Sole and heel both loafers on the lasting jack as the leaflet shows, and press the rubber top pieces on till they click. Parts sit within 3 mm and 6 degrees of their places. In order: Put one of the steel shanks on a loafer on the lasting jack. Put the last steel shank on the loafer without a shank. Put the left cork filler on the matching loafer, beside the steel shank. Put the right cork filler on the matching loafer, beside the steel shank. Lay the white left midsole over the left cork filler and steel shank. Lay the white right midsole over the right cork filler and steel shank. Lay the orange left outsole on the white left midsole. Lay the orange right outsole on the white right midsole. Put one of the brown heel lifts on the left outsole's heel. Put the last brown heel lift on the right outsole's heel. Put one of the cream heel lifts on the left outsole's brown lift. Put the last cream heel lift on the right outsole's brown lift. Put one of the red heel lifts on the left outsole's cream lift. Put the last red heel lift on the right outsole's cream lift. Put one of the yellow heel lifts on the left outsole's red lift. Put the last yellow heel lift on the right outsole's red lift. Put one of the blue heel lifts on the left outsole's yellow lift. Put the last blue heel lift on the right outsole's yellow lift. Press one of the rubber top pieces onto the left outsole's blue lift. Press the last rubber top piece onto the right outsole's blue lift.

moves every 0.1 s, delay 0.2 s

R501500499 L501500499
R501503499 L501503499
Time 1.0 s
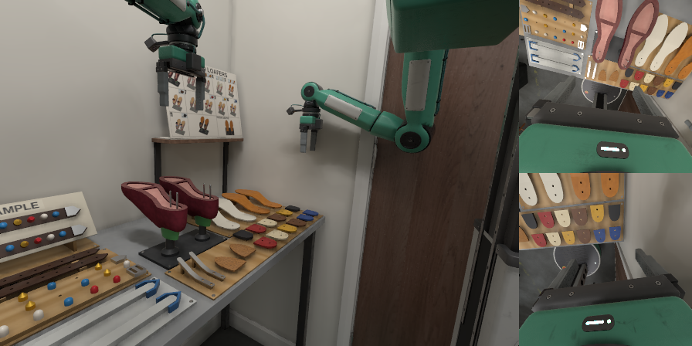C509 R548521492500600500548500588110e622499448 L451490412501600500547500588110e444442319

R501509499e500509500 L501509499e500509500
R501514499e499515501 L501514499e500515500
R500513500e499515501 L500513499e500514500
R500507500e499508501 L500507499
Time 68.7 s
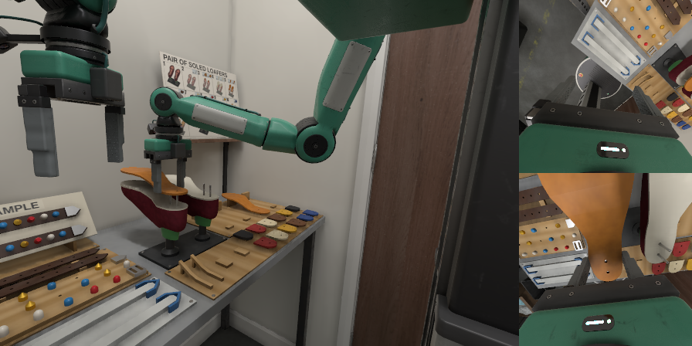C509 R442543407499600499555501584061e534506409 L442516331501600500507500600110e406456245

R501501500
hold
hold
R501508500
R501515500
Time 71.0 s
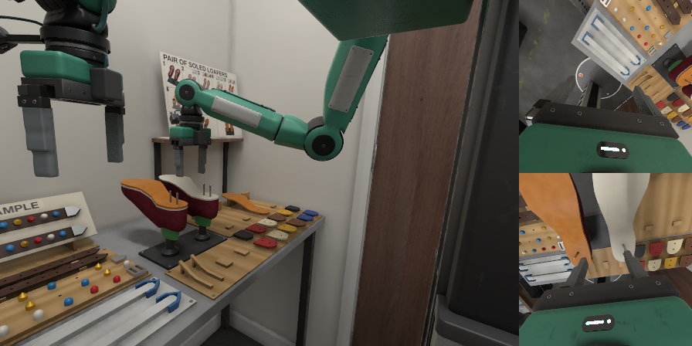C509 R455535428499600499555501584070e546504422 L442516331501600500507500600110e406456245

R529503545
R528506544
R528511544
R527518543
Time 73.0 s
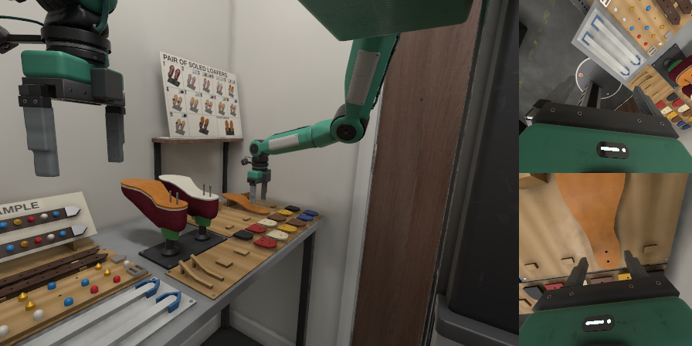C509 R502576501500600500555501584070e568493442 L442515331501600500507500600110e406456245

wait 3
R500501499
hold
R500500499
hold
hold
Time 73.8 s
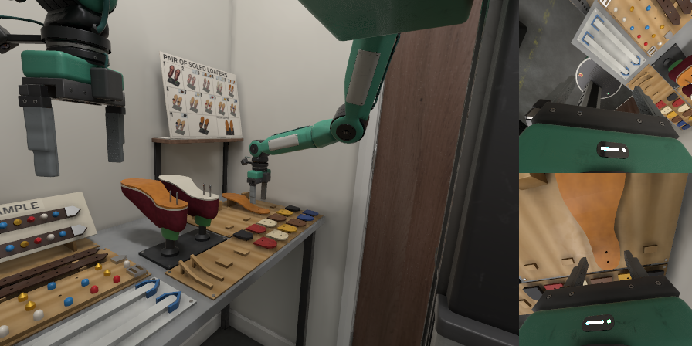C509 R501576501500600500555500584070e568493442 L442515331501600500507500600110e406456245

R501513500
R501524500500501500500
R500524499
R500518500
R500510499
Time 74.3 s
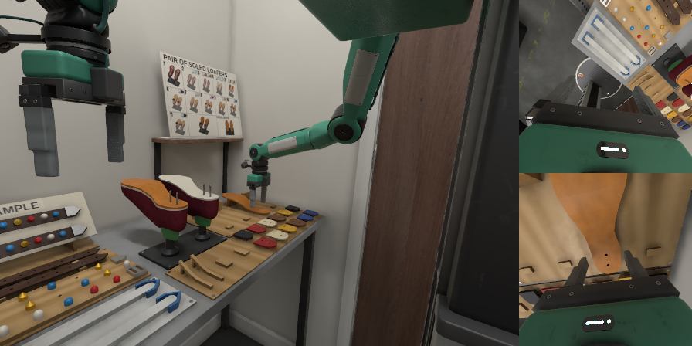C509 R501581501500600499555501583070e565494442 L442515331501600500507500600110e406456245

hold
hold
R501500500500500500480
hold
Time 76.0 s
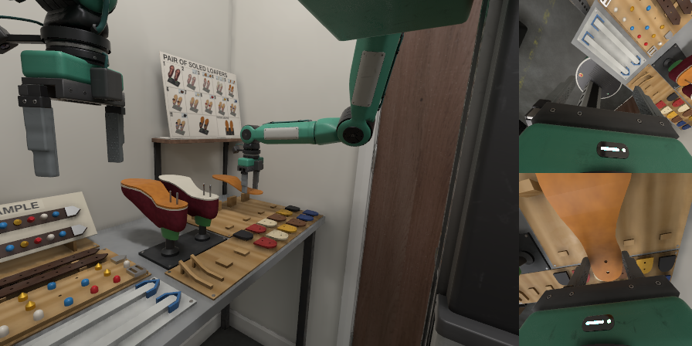C509 R491558483500600500555500583061e571495439 L442516331501600500507500600110e406456245

R480463464
R479467462
R477473460
R475483457
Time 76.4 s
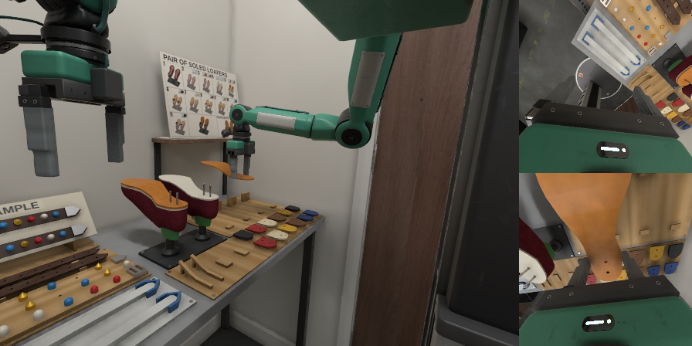C509 R481542468500600500556500583061e568497436 L442515331501600500507500600110e406456245

R473492454
R473500453
R474504454
R476506458
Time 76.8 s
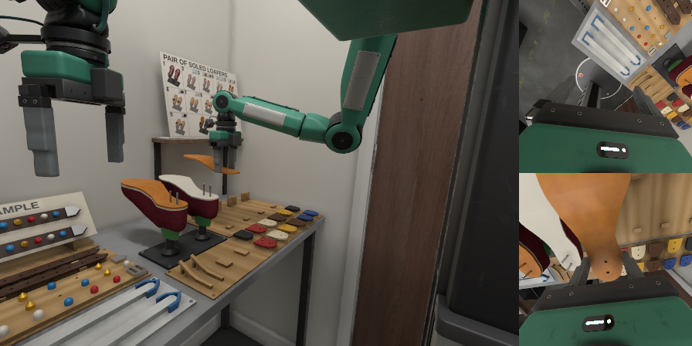C509 R469537449500600499556500583061e558501430 L442516331501600500507500600110e406456245

R480505464
R486504475
R492502485
R497501493
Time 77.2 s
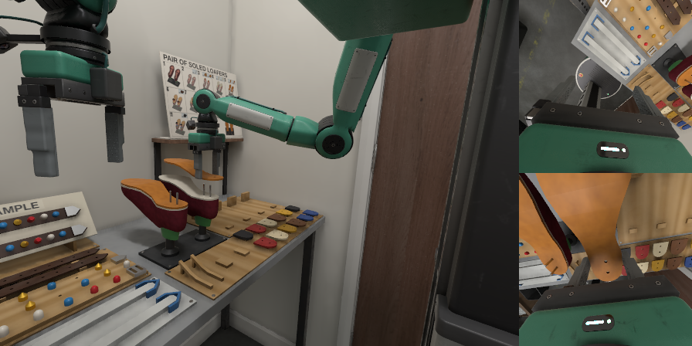C509 R460539434500600499556501583061e550504423 L442516331501600500508500600110e406456245

R500501497
hold
hold
hold
hold
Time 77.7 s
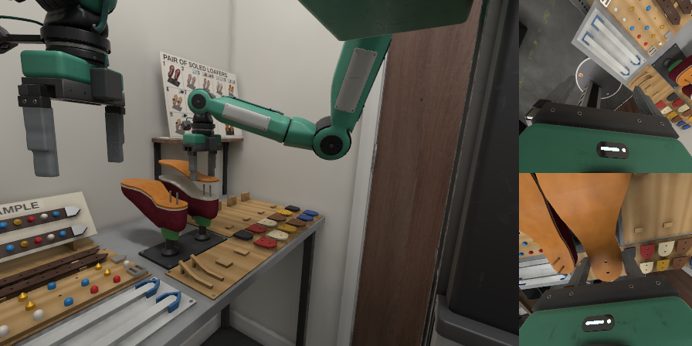C509 R458539432500600499555501583061e549504422 L442516331501600500507500600110e406456245

hold
R501501501
hold
R501500500
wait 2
R501504500500499500500
R501508500
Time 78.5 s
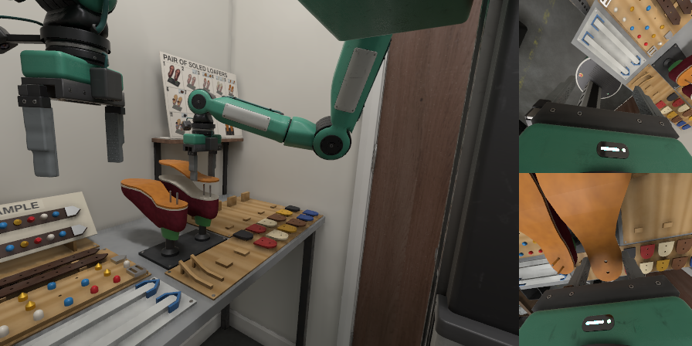C509 R459540432500600499555501583061e549504422 L442516331501600500507500600110e406456245

R501508500501499501500
R501507500
R501506499
R501505499
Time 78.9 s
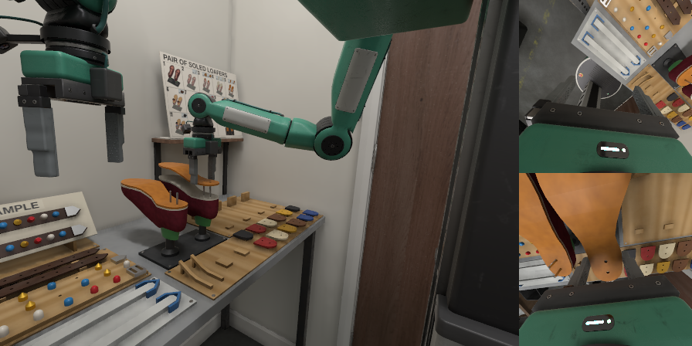C509 R459543432499600500554500584061e550505422 L442516331501600500507500600110e406456245

R501503500
hold
hold
hold
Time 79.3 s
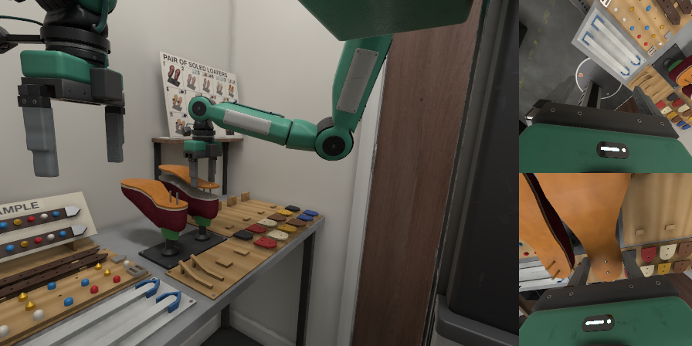C509 R459544432499600500554501584061e550505422 L442516331501600500507500600110e406456245

R501508499
R501515499
R501518500
R501517500500500500510
R501510500500500500509
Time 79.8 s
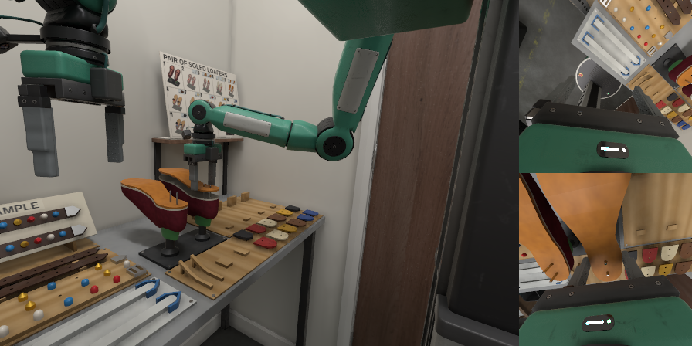C509 R459548432499600500554501584061e550505421 L442516331501600500507500600110e406456245

hold
R501501500
hold
hold
hold
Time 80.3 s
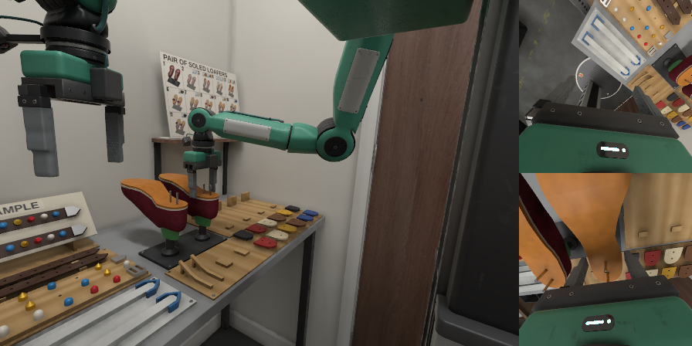C509 R459552432500600500554500584070e550505420 L442516331501600500507500600110e406456245

R501484500
R503468501
R511463508
R520467516500500500497
R531480526
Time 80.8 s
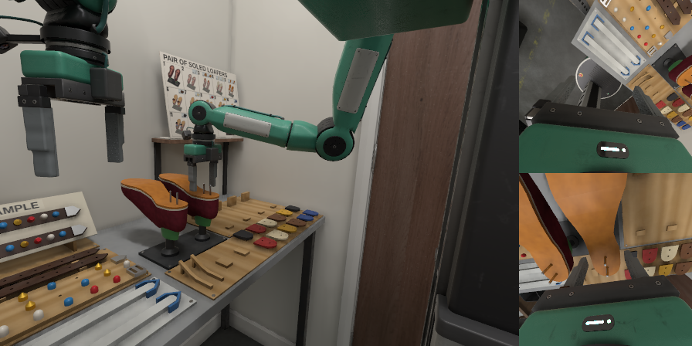C509 R460543433499600500554500584070e551504423 L442516331501600500507500600110e406456245

R539494533
R541505535
R541512534500501500500
R539520532
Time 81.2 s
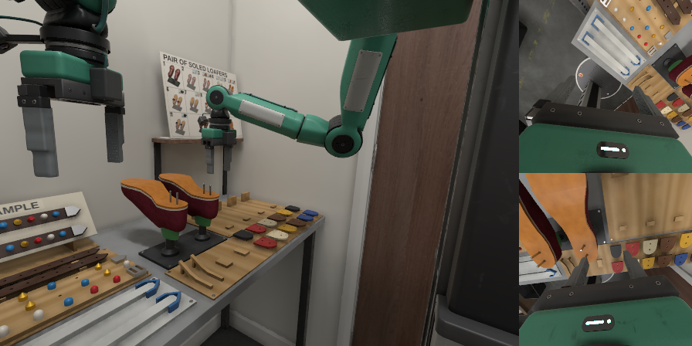C509 R474536445499600500554500584067e565502429 L442516331501600500507500600110e406456245

R537526531500501500497
R534531529500500500497
R533535528
R532535527
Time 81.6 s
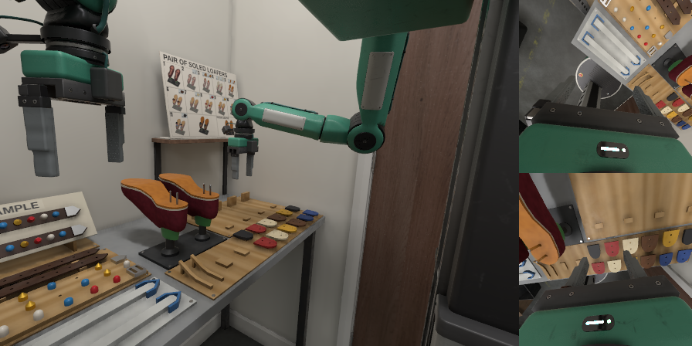C509 R491545458499600499555501583064e580498431 L442515331501600500507500600110e406456245

R532535527
R532535527501501500500
R532535526
R529531524
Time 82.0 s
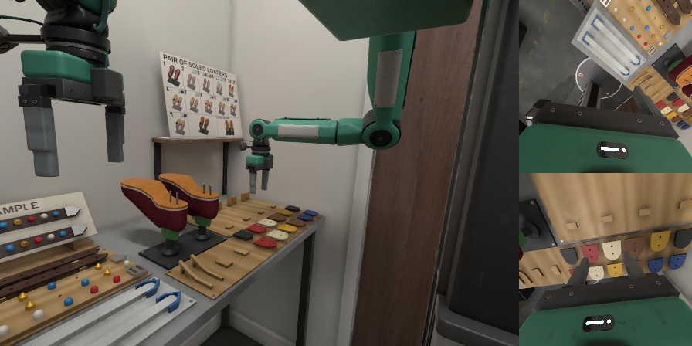C509 R505561470499600499555501583064e589495432 L442515331501600500507500600110e406456245

R525527521
R517519514
R511511508
R505505503
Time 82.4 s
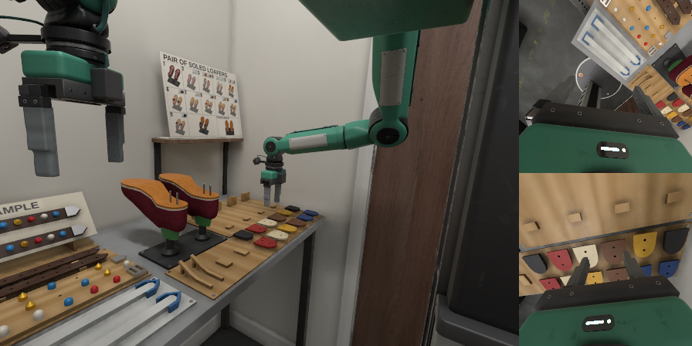C509 R517574480499600500556501583064e592494432 L442515331501600500507500600110e406456245

R502502501
hold
hold
hold
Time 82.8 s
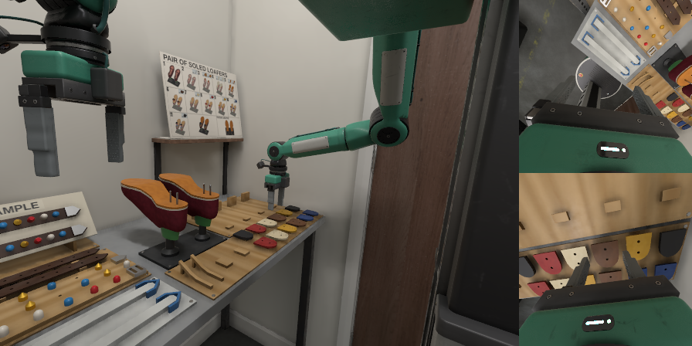C509 R519576482499600500556500583064e592494432 L442516331501600500507500600110e406456245

hold
hold
R500500499
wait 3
R500513499
R500524499500499500500
R500524499
R501518500
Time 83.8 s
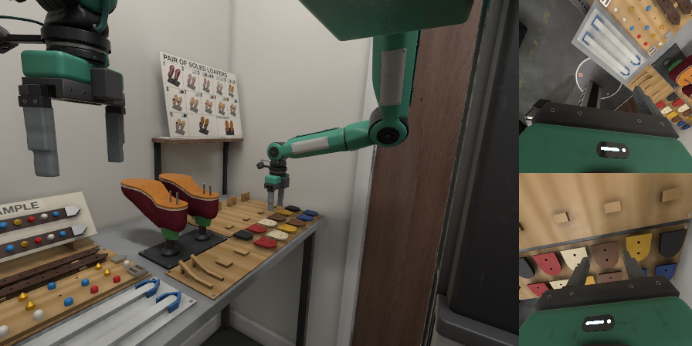C509 R518579482499600500556500583064e590495431 L442515331501600500507500600110e406456245

R501509499
R501502499
hold
R501501500500500500484
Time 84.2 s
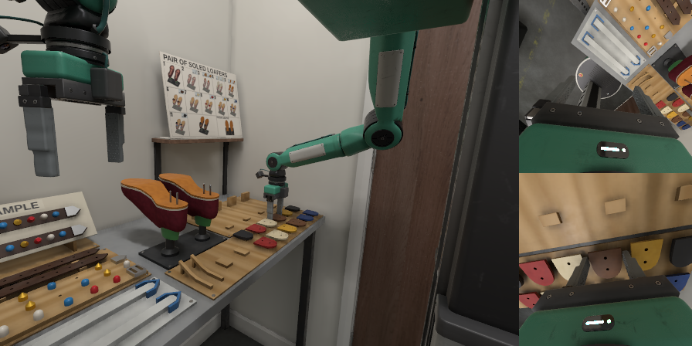C509 R518586482500600500555500584064e588496431 L442515331501600500507500600110e406456245

hold
hold
hold
hold
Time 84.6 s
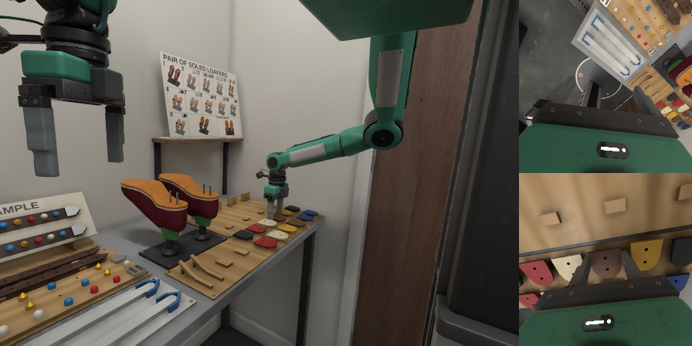C509 R518586482500600500555500584058e588496431 L442516331501600500507500600110e406456245

hold
R499485497
R496470494
R488463485
R479463475
R474463471
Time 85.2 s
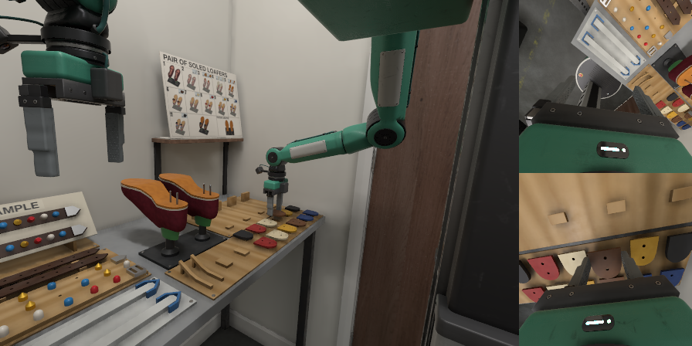C509 R517577480499600500555500584058e591495431 L442515331501600500507500600110e406456245

R473464470
R473464470
R473464470
R474464470
